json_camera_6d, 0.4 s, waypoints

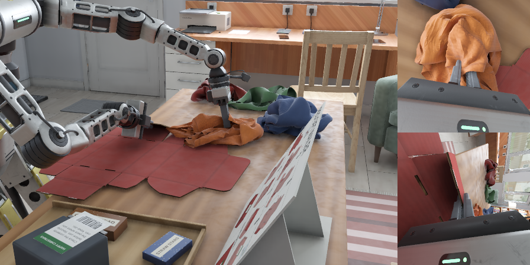R -159 -27 1456, 34 13 93, 14 -99 8, 2. L 91 -30 1469, 19 96 19, -13 22 -97, 12. Base. Camera 534, 1 -93 -35
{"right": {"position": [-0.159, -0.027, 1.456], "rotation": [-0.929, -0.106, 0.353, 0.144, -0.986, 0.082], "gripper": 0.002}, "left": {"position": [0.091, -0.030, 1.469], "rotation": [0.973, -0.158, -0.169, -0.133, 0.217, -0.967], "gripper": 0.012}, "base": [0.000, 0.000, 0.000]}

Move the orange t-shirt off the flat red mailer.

{"right": {"position": [-0.170, -0.024, 1.460], "rotation": [-0.937, -0.118, 0.328, 0.156, -0.983, 0.093], "gripper": 0.000}, "left": {"position": [0.099, -0.041, 1.478], "rotation": [0.970, -0.208, -0.124, -0.076, 0.222, -0.972], "gripper": 0.006}, "base": [0.000, 0.000, 0.000]}
